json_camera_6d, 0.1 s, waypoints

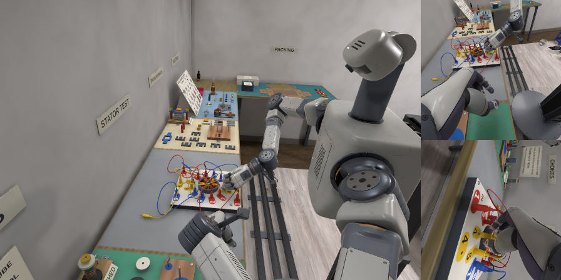R 67 204 1064, -64 35 68, -57 38 -73, 2, tips 15 35 125, 16 60 126, 7 43 74, -10 40 66, -21 39 59. L 61 288 701, 46 73 50, 18 48 -86, 8, tips 15 -31 125, 15 -63 125, 6 -43 74, -10 -40 66, -21 -39 59. Base. Camera 744, 3 -88 -48
{"right": {"position": [0.067, 0.204, 1.064], "rotation": [0.511, 0.858, 0.045, -0.571, 0.379, -0.728], "gripper": 0.002, "thumb": [0.015, 0.035, 0.125], "index": [0.016, 0.060, 0.126], "middle": [0.007, 0.043, 0.074], "ring": [-0.010, 0.040, 0.066], "little": [-0.021, 0.039, 0.059]}, "left": {"position": [0.061, 0.288, 0.701], "rotation": [0.871, -0.484, -0.091, 0.178, 0.481, -0.859], "gripper": 0.008, "thumb": [0.015, -0.031, 0.125], "index": [0.015, -0.063, 0.125], "middle": [0.006, -0.043, 0.074], "ring": [-0.010, -0.040, 0.066], "little": [-0.021, -0.039, 0.059]}, "base": [0.000, 0.000, 0.000]}

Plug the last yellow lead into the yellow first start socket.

{"right": {"position": [0.070, 0.217, 1.076], "rotation": [0.526, 0.849, 0.041, -0.575, 0.391, -0.719], "gripper": 0.000, "thumb": [0.020, 0.072, 0.106], "index": [0.023, 0.025, 0.105], "middle": [0.007, 0.043, 0.071], "ring": [-0.010, 0.041, 0.063], "little": [-0.021, 0.039, 0.057]}, "left": {"position": [0.061, 0.288, 0.701], "rotation": [0.877, -0.472, -0.094, 0.171, 0.487, -0.856], "gripper": 0.007, "thumb": [0.015, -0.031, 0.125], "index": [0.015, -0.064, 0.125], "middle": [0.006, -0.043, 0.073], "ring": [-0.010, -0.040, 0.066], "little": [-0.021, -0.039, 0.060]}, "base": [0.000, 0.000, 0.000]}
